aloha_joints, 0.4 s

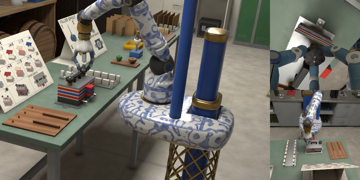R joints -49 25 -63 114 27 58 155, 452 -16 986, -1 0 -100, -100 3 1, 30, tips 0 -24 146, 18 12 146, -22 10 146. Torso joints 529. Base. Camera -324 1637 1635, 27 -89 -38, -94 -32 8
[-0.861, 0.444, -1.102, 1.987, 0.467, 1.005, 2.702, 0.21, 0.000, -0.024, 0.146, 0.018, 0.012, 0.146, -0.022, 0.010, 0.146, 0.529, 0.000, 0.000, 0.000]

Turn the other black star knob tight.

[-0.871, 0.421, -1.113, 1.970, 0.437, 1.030, 2.689, 0.23, 0.000, -0.025, 0.146, 0.020, 0.013, 0.146, -0.023, 0.011, 0.147, 0.529, 0.000, 0.000, 0.000]
